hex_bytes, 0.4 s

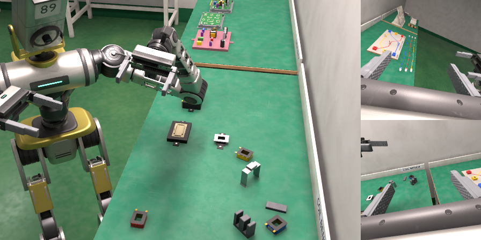R -319 545 769, 96 21 -21, -20 -5 -98, 110. L -96 508 866, -25 17 -95, -96 -18 22, 110. Base. Camera 972, 0 58 81, 100 0 0

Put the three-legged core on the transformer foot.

800800800800800800000649551B2A93168A61F000800800800
